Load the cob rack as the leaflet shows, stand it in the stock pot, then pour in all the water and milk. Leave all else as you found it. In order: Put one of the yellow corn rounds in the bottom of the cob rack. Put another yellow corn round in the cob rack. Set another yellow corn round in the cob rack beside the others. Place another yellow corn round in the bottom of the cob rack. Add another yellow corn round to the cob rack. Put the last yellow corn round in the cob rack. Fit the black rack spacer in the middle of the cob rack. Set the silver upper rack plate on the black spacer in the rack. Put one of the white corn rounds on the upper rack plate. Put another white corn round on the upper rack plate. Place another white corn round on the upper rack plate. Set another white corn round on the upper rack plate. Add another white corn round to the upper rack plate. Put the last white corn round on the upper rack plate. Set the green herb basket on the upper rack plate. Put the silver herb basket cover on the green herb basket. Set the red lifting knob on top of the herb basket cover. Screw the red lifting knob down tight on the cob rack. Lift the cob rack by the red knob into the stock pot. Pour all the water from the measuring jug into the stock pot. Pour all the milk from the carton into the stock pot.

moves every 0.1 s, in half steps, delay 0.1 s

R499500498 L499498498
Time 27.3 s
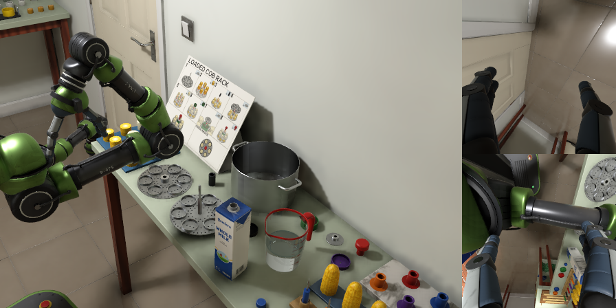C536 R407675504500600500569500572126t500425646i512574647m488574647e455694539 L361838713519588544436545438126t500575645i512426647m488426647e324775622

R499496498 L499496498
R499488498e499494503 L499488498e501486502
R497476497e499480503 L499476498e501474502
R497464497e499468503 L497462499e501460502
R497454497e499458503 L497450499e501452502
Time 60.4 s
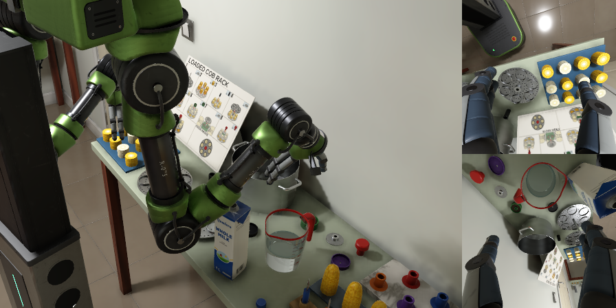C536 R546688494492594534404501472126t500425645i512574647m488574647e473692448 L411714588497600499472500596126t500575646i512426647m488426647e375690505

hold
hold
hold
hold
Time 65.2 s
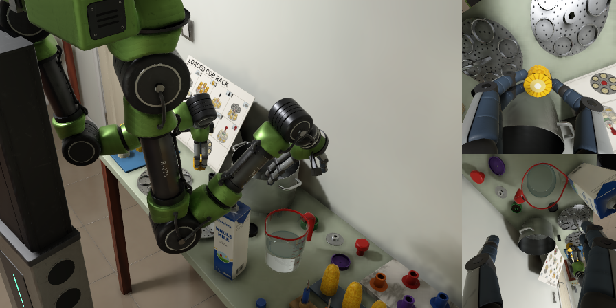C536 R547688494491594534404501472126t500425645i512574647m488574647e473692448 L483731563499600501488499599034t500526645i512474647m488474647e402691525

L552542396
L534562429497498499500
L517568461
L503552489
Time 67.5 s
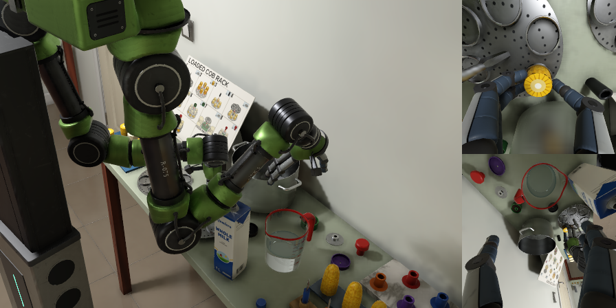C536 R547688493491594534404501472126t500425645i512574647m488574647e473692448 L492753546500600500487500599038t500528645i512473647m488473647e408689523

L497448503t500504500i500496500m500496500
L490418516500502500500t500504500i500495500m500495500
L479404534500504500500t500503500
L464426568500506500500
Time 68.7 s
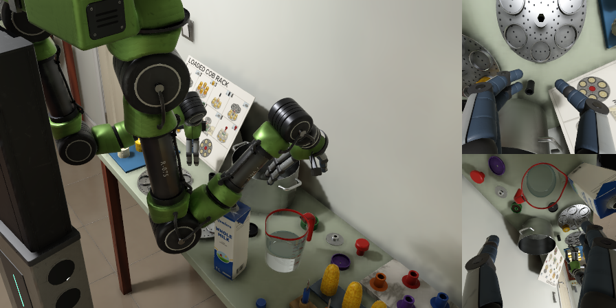C536 R547688493491594534404501472126t500425645i512574647m488574647e473692448 L474738583500600499499501600051t500535645i512466647m488466647e397691527

L404510601502512499500
L395510593502512499500
L388510585502512499500
L384510580503512501500
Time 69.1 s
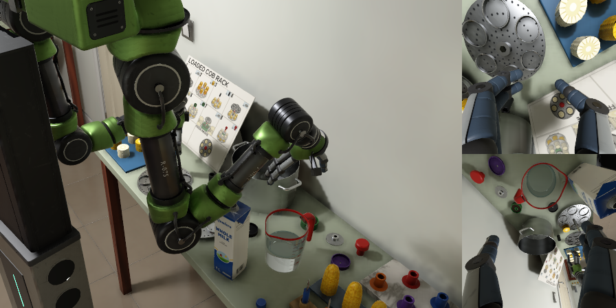C536 R547688494491594534404501472126t500425645i512574647m488574647e473692448 L458740601500600500506500600051t500535645i512466647m488466647e392692526

L381510575503512501500
L381510575502512499500
L384510572500512500500
L399508561
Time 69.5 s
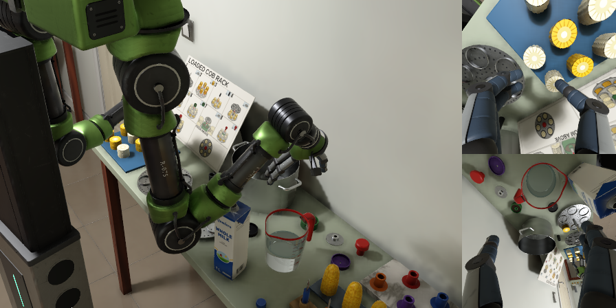C536 R547688493491594534404501472126t500425645i512574647m488574647e473692448 L438742614500600500514500599051t500535645i512466647m488466647e388692525

L422506547503506501500
L454502527503504501500
hold
hold
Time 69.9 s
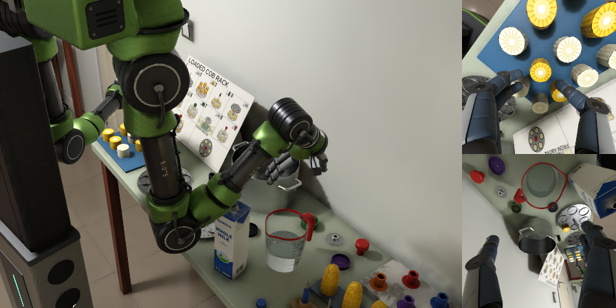C536 R547688494491594534404501472126t500425645i512574647m488574647e473692448 L424744623500600500518500598051t500535645i512466647m488466647e388692526

hold
hold
hold
L499500498
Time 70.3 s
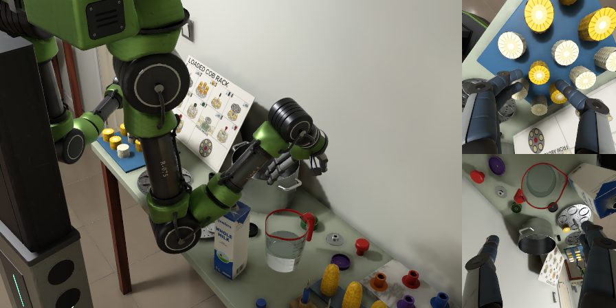C536 R547688494491594534404501472126t500425645i512574647m488574647e473692448 L423744623500600500518500598051t500535645i512466647m488466647e388692526

hold
L501500497
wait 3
L498514501
L498528501
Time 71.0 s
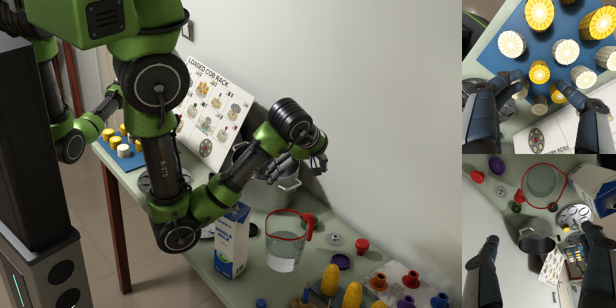C536 R547688494491594534404501472126t500425645i512574647m488574647e473692448 L423744623500600500518500598051t500535645i512466647m488466647e388692526

L498540501
L498542501t500496501i500504500m500504500
L498538501499500498500i500505500m500505500
L499532498t500495500i500505500m500505500
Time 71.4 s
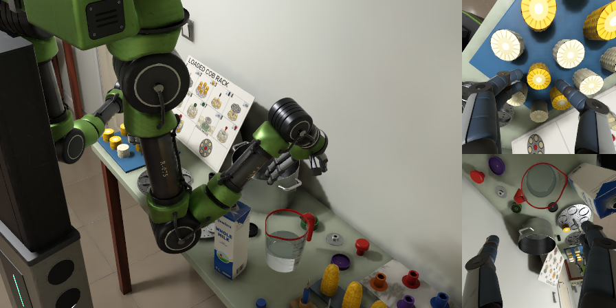C536 R547688494491594534404501472126t500425645i512574647m488574647e473692448 L423750624500600500518500598050t500534645i512467647m488467647e388692526

L499520498t500495500i500505500m500505500
Lt500495500i500505500m500505500
Lt500495500i500505500m500505500
Lt500500499i500505500m500501500
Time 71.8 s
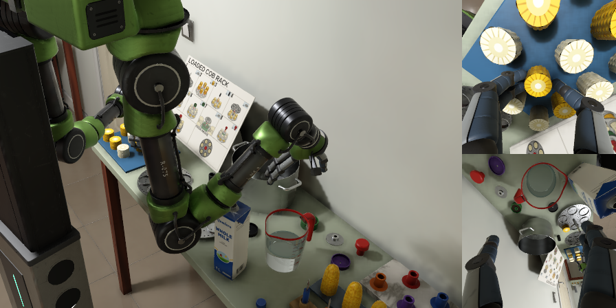C536 R547688494491594534404501472126t500425645i512574647m488574647e473692448 L424754624501600500518500598038t500528646i512473647m488472647e388692526

Lt500496499i500502499m500503499
L497496499t500491497i500505498m500507498
L499478498t500485496i500508497m500510497
L503454495i500509497m500510497
L521430479500502500500
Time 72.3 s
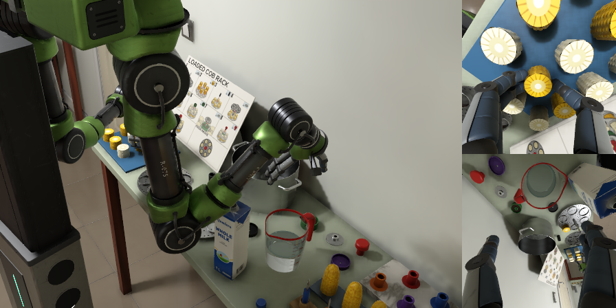C536 R547688494491594534404501472126t500425645i512574647m488574647e473692448 L423753624501600500518500598035t500527645i512475646m488474647e388692526

L542420460
L566436437
L583458422500502500500
L592476413500504500500
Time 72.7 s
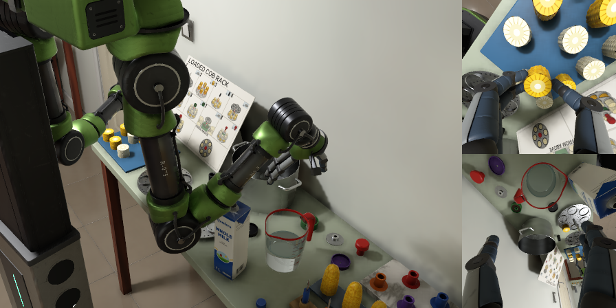C536 R547688494491594534404501472126t500425645i512574647m488574647e473692448 L429741618501600500519500598035t500526645i512475646m488474646e387692524

L596480410
L596482410498504501500
L596484410
L596484412497504499500
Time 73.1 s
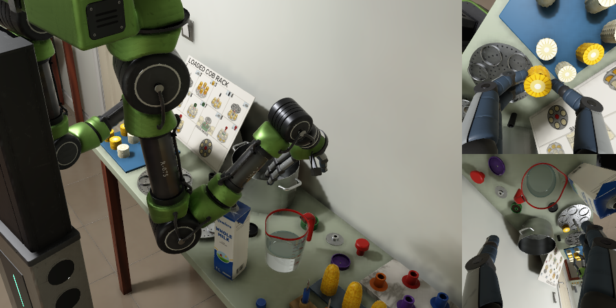C536 R547688493491594534404501472126t500425645i512574647m488574647e473692448 L446738604500600500521500598035t500526645i512475646m488474646e386692521

L596484410
L596482410499504498500
L596482410
L596482410500504500500
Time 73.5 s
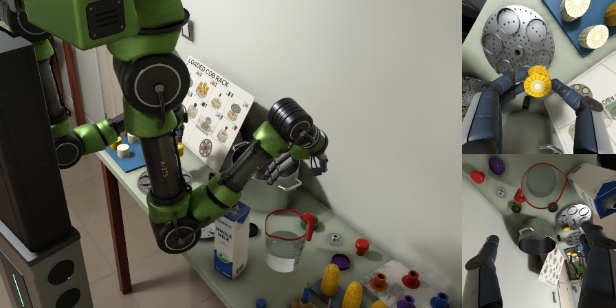C536 R547688494491594534404501472126t500425645i512574647m488574647e473692448 L462735588500600500523500597035t500526645i512475646m488474646e388692523

L596484410
L596482412
L596484410497504499500
L590490405
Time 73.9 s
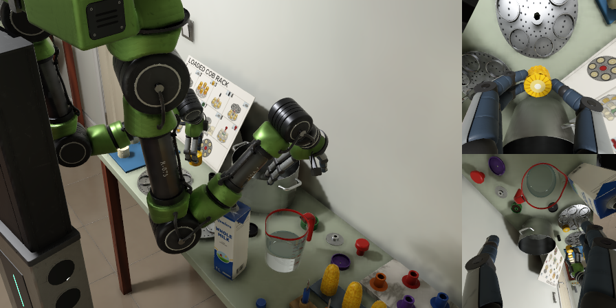C536 R547688493491594534404501472126t500425645i512574647m488574647e473692448 L479733573500600501525500597035t500526645i512475646m488474646e396692525

L582500399499504498500
L565516392500504500500
L549532387
L535544384
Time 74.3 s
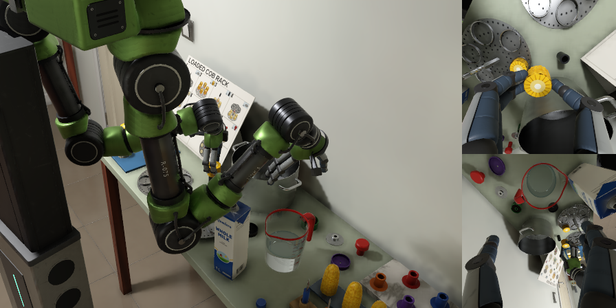C536 R547688493491594534404501472126t500425645i512574647m488574647e473692448 L494732557500600500527500596035t500526645i512475646m488474646e405690525

L528548387497502499500
L520542404
L514532429497502499500
L508518458499502498500
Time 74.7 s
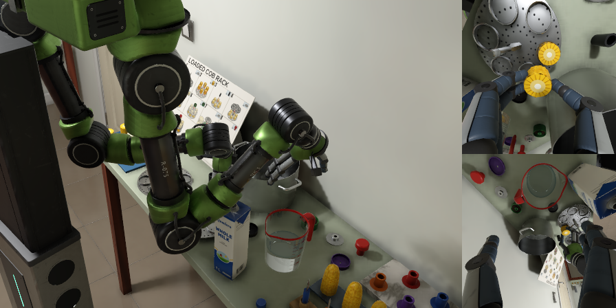C536 R547688493491594534404501472126t500425645i512574647m488574647e473692448 L500740538500600500528500596035t500526645i512475646m488474646e409689521

hold
hold
hold
hold
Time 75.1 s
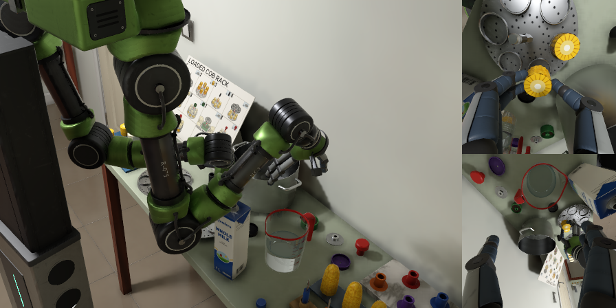C536 R547688493491594534404501472126t500425645i512574647m488574647e473692448 L502743532500600500529500596035t500526645i512475646m488474646e410689520

hold
L496498501
L494498502
hold
hold
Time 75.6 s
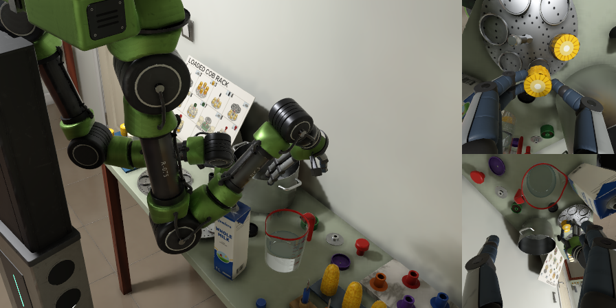C536 R547688493491594534404501472126t500425645i512574647m488574647e473692448 L501743532500600500529500596035t500526645i512475646m488474646e410689520

hold
L498498501
hold
L498506501
L501520502501500502500
L501534502
L501540502
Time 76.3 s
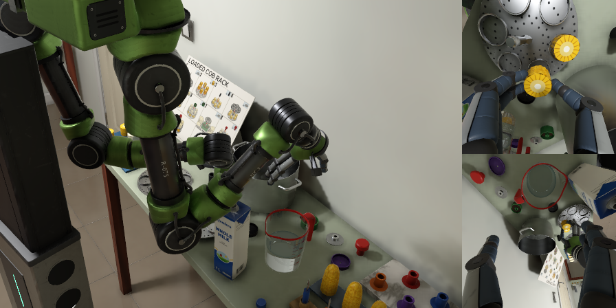C536 R547688493491594534404501472126t500425645i512574647m488574647e473692448 L501744533500600500529500596035t500526645i512475646m488474646e410689520

L498540501
L496534501
L496524501t500494499i500505499m500506499
L498514501t500501500i500501500m500501500
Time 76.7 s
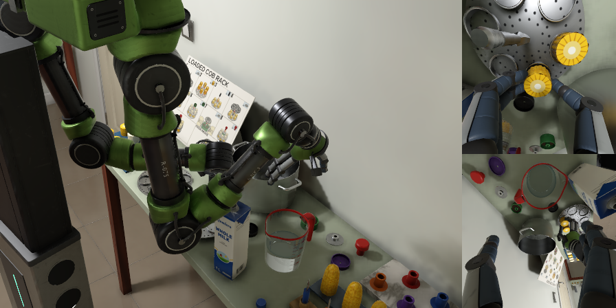C536 R547688493491594534404501472126t500425645i512574647m488574647e473692448 L502751533499600500529500596035t500526645i512475646m488474646e411689520

Lt500501500i500498500m500498500
Lt500502500i500497500m500497500
L497488499t500503500i500496500m500496500
L497466499t500503500i500496500m500496500
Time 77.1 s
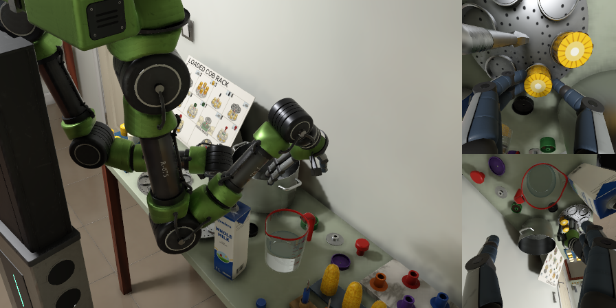C536 R547688493491594534404501472126t500425645i512574647m488574647e473692448 L502753533499600500529500596039t500528645i512473646m488472647e411689520

L495436506t500505500i500495500m500496500
L491408518t500504500m500497500
L481410546t500503500i500497500
L470438580500498500500t500502500
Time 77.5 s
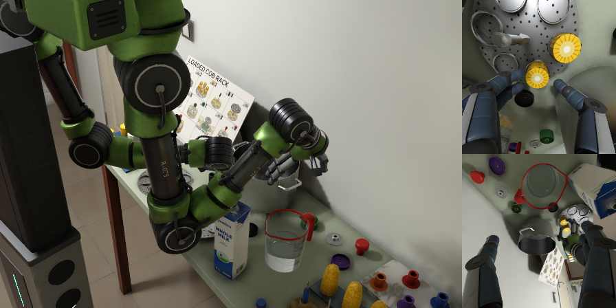C536 R547688493491594534404501472126t500425645i512574647m488574647e473692448 L502744534500600500529500596048t500533645i512468646m488467647e410689520

L462474608m500499500
L458496622
L458506626
L458508626502498499500
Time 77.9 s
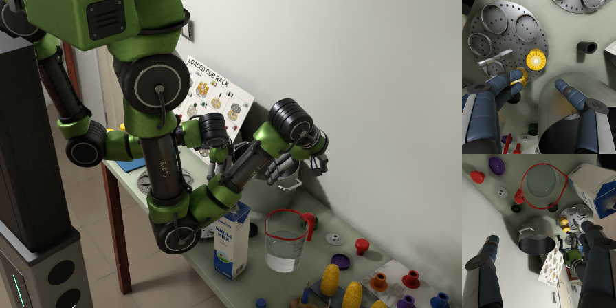C536 R547688493491594534404501472126t500425645i512574647m488574647e473692448 L496736549500600500528501596051t500535645i512467646m488466647e406690523

L455508625
L453508624502498499500
L448508623
L444508622502498499500
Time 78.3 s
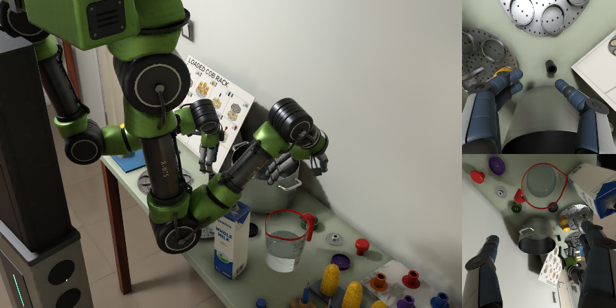C536 R547688493491594534404501472126t500425645i512574647m488574647e473692448 L489738571500600500527501596051t500535645i512467646m488466647e403690527

L436508618
L430508612
L422508608502498499500
L414508602
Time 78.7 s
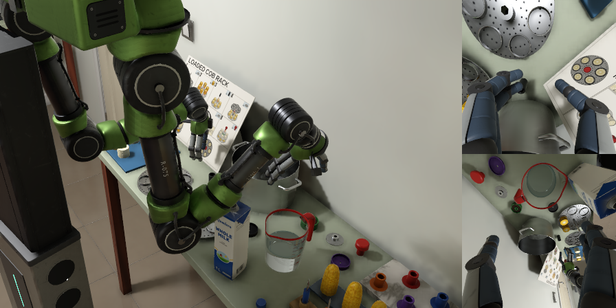C536 R547688493491594534404501472126t500425645i512574647m488574647e473692448 L479740591500600500526500596051t500535645i512467646m488466647e400691530

L409508597
L406508594500498500500
L403508593
L403508591
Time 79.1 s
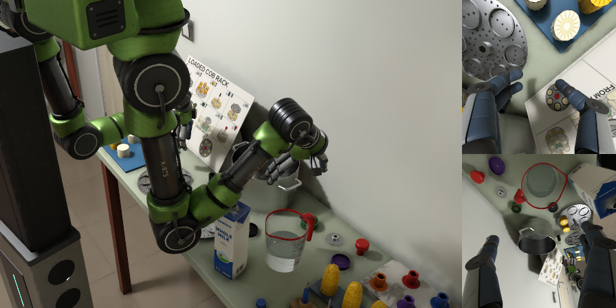C536 R547688493491594534404501472126t500425645i512574647m488574647e473692448 L464741609500600500526500597051t500535645i512467646m488466647e397691532

L403508591503498501500
L404508590
L414506581
L428504566502498499500
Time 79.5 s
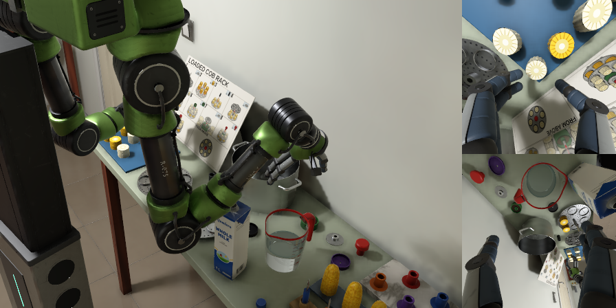C536 R547688494491594534404501472126t500425645i512574647m488574647e473692448 L448743624500600500525500597051t500535645i512467646m488466647e395691536

L450502543
hold
hold
hold
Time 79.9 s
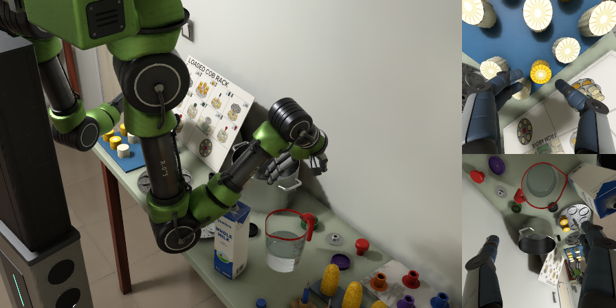C536 R547688494491594534404501472126t500425645i512574647m488574647e473692448 L438744634500600500524500597051t500535645i512467646m488466647e395690539

hold
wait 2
L499500498
hold
hold
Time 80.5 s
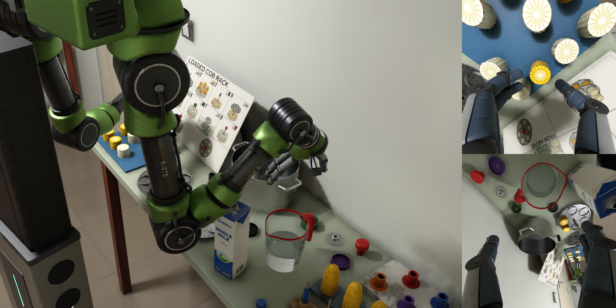C536 R547688494491594534404501472126t500425645i512574647m488574647e473692448 L438744634500600500524500597051t500535645i512467646m488466647e395690539

L500514500
L501528504498500501500
L501542504
L501544504t500496500i500504500m500504500
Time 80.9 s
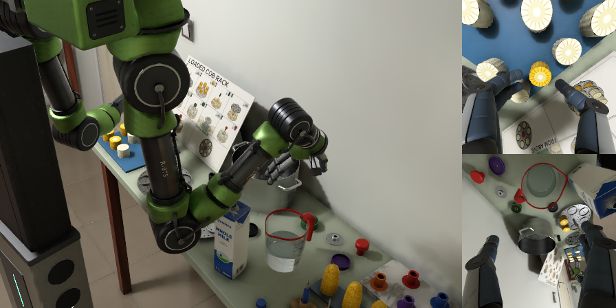C536 R547688493491594534404501472126t500425645i512574647m488574647e473692448 L438747634500600500524500597051t500535645i512467646m488466647e395690539

L499540498t500495500m500505500
L499532498i500504500m500505500
L499518496t500495500i500504500m500505500
Lt500495500i500504500m500505500
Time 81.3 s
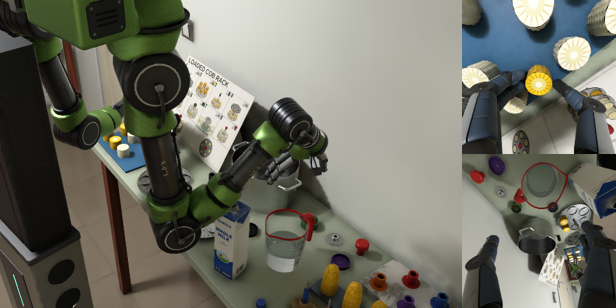C536 R547688494491594534404501472126t500425645i512574647m488574647e473692448 L438753634500600499524501597042t500530645i512470646m488471647e396690540

Li500504500m500505500
Lt500501500i500504500m500501500
Li500504500
L498496501t500496499i500501500m500503499
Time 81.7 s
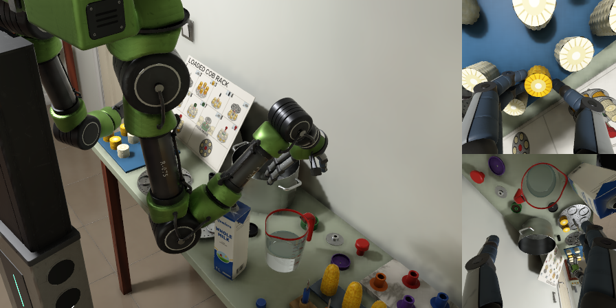C536 R547688494491594534404501472126t500425645i512574647m488574647e473692448 L438754634500600500524501597038t500529645i512474646m488473647e395690540

L498476501t500490498i500503499m500507498
L499450498t500488497i500504498m500508498
L507416487t500491497i500506498
L516398470500498500500t500491498
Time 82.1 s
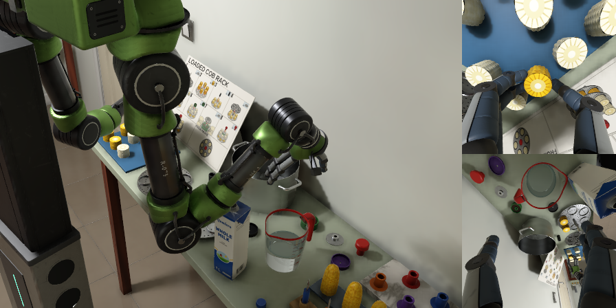C536 R547688494491594534404501472126t500425645i512574647m488574647e473692448 L438749634500600500524500597035t500526645i512474646m488474647e395690540

L536410441500496500500t500490498i500508499m500510498
L552436413500494500500t500489497i500509498m500511497
L565464392500494500500t500488497
L571476384500492500500
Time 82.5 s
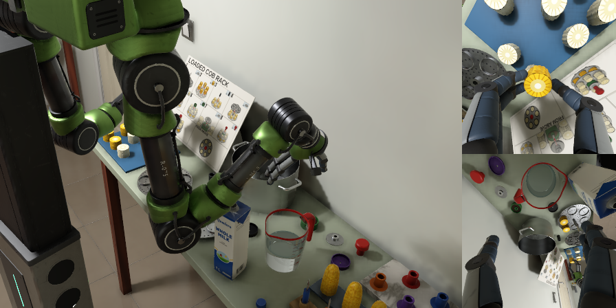C536 R547688494491594534404501472126t500425645i512574647m488574647e473692448 L445736624500600500521500598035t500526645i512474646m488474647e395691536

L573482383500492500500m500511497
L573482383497492499500
L571482384497492499500
L571482384497492499500
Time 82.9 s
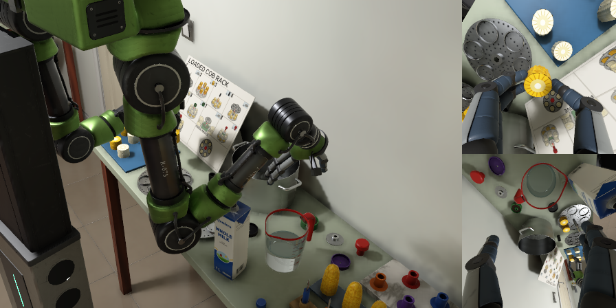C536 R547688493491594534404501472126t500425645i512574647m488574647e473692448 L458732604500600500517500599034t500526645i512474646m488474646e393692529

L571482384500492500500
L571484384500492500500
L571482384500492500500
L570482382497492499500
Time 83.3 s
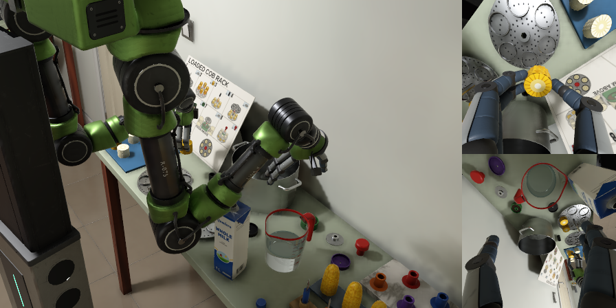C536 R547688494491594534404501472126t500425645i512574647m488574647e473692448 L470729585500600501512499599034t500526645i512474646m488474646e394692526

L570482382497492499500
L573482383497492499500
L573482383498494501500
L571484384498494501500
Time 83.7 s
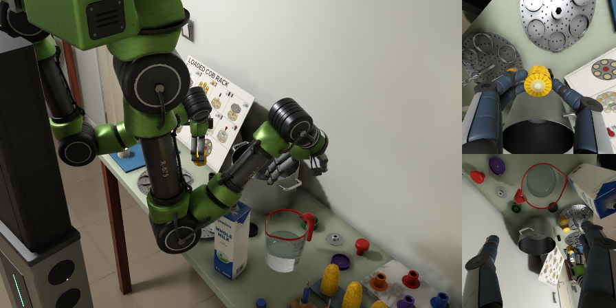C536 R547688493491594534404501472126t500425645i512574647m488574647e473692448 L483727565500600500507500600034t500526645i512474646m488474646e399691525

L561494380498492501500
L550510378
L532534379500492500500
L513554381500494500500
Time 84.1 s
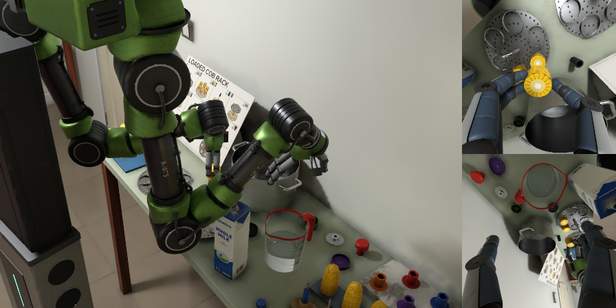C536 R547688493491594534404501472126t500425645i512574647m488574647e473692448 L494727544499600500503500600034t500526645i512474646m488474646e408689523

L502568384499492498500
L495570390497494499500
L494562408497494499500
L495546428
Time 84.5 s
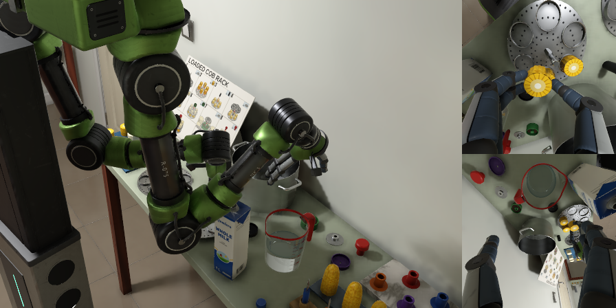C536 R547688493491594534404501472126t500425645i512574647m488574647e473692448 L495738525500600500499500600034t500526645i512474646m488474646e410689519

L497528457
hold
hold
hold
